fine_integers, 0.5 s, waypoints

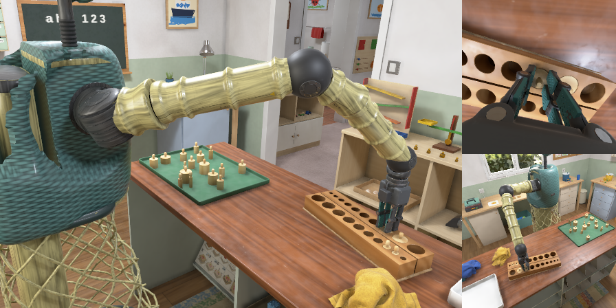R 801 -648 82, 0 0 -100, -21 -98 0, 24. Base. Camera -284 -1191 727, 57 74 -36, 80 -60 3
80071,-64803,8156,31232,-3331,-50,2400,0,0,0

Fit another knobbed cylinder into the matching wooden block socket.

79681,-63484,13693,31222,-3329,-81,2400,2,0,-4
